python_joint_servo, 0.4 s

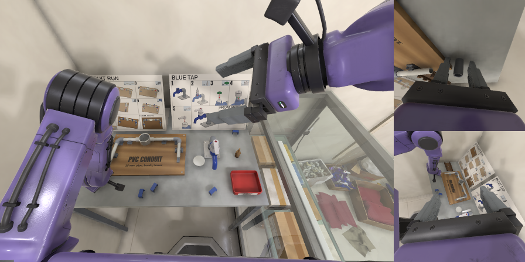R joints 143 61 83 128 111 59 -32, 371 -37 495, 37 73 -58, 91 -17 37, 94. L joints 120 -12 -22 127 -4 21 58, 379 426 11, 22 42 -88, -88 47 0, 43. Torso joints 828. Base. Camera 127 2 677, 64 2 -77, 2 -100 0
right.servo_j([2.499, 1.058, 1.445, 2.231, 1.936, 1.027, -0.564])
right.gripper.move(0.094)
left.servo_j([2.092, -0.206, -0.386, 2.212, -0.078, 0.358, 1.010])
left.gripper.move(0.043)
torso.move(0.828)
base.move(0.000, 0.000, 0.000)

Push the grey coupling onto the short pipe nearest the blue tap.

left.servo_j([2.088, -0.207, -0.385, 2.210, -0.076, 0.361, 1.010])
left.gripper.move(0.011)
